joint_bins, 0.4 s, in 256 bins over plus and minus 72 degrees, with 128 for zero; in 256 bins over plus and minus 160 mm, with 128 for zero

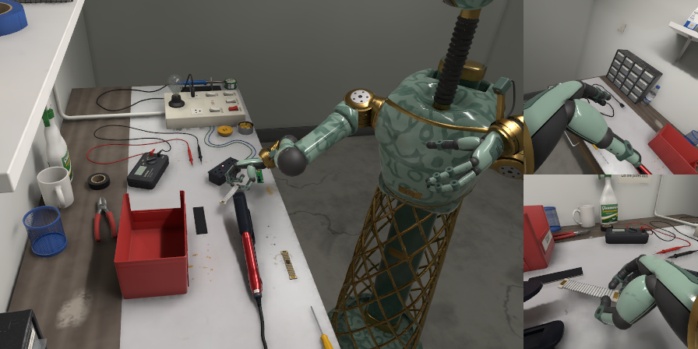R joints 70 16 -46 125 1 98 123, 240 -453 37, 71 5 -70, 8 -100 1, 7, tips 15 25 90, 15 52 92, 6 37 57. L joints 149 58 74 123 96 49 -56, 382 60 415, 22 -87 -43, -94 -32 16, 81, tips 13 10 103, 18 -89 104, 3 -89 105. Torso joints 659. Camera 1100 151 839, -70 -42 -58, -54 84 5

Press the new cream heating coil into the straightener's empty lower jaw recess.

118 132 118 116 114 141 132 0 129 130 127 128 126 128 128 128 126 128 128 128 129 127 128 128 255 128 128 128 128 128 128 128 128 128 129
